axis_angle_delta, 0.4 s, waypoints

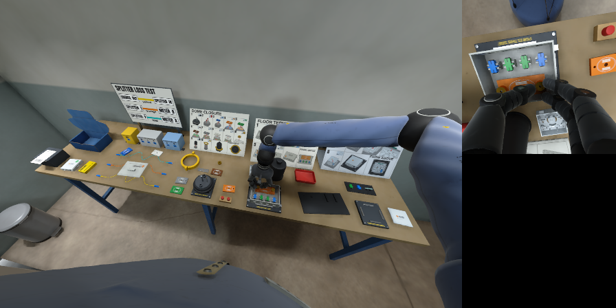R 624 19 77, 0 -1 -100, 8 100 -1, 11, tips 0 -18 176, 15 16 178, -15 16 178. Base. Camera 134 21 850, 64 22 -74, 32 -95 0

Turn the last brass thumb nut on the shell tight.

position: 0.2 0.0 0.0; rotation: 0.00 0.01 1.00 43.5; gripper: 1.1; thumb: 0.0 0.1 0.0; index: 0.0 0.0 0.0; middle: 0.0 0.0 0.0
